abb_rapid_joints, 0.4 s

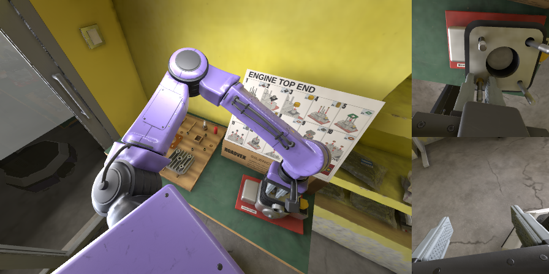R joints 16 27 53 51 -59 -52 37, -101 -287 486, -82 0 -57, 0 100 0, 94. L joints 116 27 67 116 -49 -85 125, 393 43 992, 0 1 -100, 32 -95 0, 21. Torso joints 777. Base. Head 48 50. Camera 102 57 1489, 43 47 -77, 74 -68 0
T_ROB_R: MoveAbsJ [16.4,26.7,52.7,51.3,-58.9,-51.8,36.6], vmax, fine, tool0;
T_ROB_R: g_MoveTo 94.0;
T_ROB_L: MoveAbsJ [115.9,27.1,67.1,116.4,-48.9,-84.8,125.1], vmax, fine, tool0;
T_ROB_L: g_MoveTo 21.0;
Set_torso [777.0];
Set_base [0.0,0.0,0.0];
Set_head [47.5,50.0];

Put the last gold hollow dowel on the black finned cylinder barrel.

T_ROB_R: MoveAbsJ [16.4,26.7,52.6,51.5,-59.0,-51.8,36.7], vmax, fine, tool0;
T_ROB_L: MoveAbsJ [122.9,29.3,70.7,115.5,-37.6,-92.0,124.5], vmax, fine, tool0;
Set_base [0.0,-0.1,0.0];
